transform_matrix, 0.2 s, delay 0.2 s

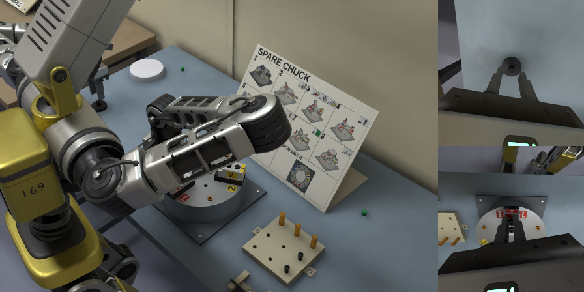R 239 -81 141, 0 0 -100, -41 91 0, 10. L 272 455 58, 0 0 -100, 16 -99 -1, 34. Base. Camera -145 -853 1032, 41 61 -68, 82 -57 -1
right matrix: -0.912 -0.411 0.004 0.239 -0.411 0.912 0.004 -0.081 -0.005 0.002 -1.000 0.141; gripper: 0.010
left matrix: 0.987 0.163 -0.004 0.272 0.163 -0.987 0.004 0.455 -0.003 -0.005 -1.000 0.058; gripper: 0.034
base: 0.000 0.000 0.000

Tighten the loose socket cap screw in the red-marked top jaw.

right matrix: -0.862 0.507 0.001 0.239 0.507 0.862 0.007 -0.075 0.002 0.006 -1.000 0.141; gripper: 0.000
left matrix: 0.987 0.163 -0.003 0.272 0.163 -0.987 0.004 0.455 -0.003 -0.005 -1.000 0.058
